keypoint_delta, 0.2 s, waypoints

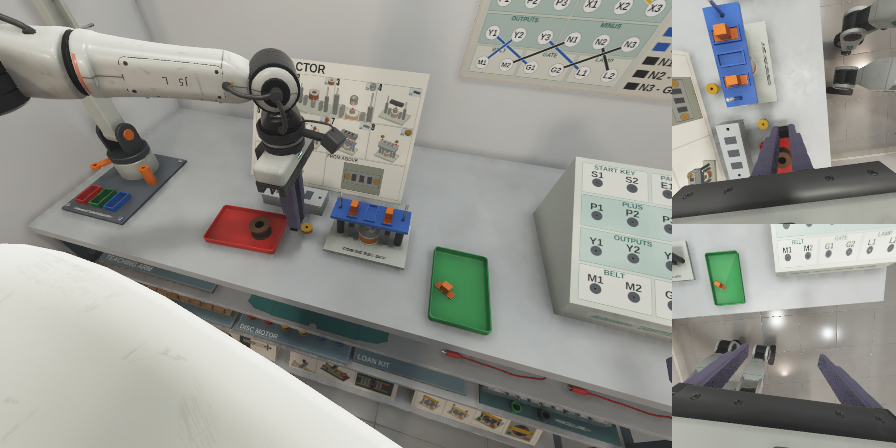R 370 278 35, 0 100 0, 87 0 -49, 128. L -78 419 379, 1 100 0, -28 1 -96, 17. Base. Head 29 49. Camera 532, 0 76 65, 100 0 0

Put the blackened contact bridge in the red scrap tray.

R500500500500500500500500500 L440519510503500516494500484 B500500500 E500500
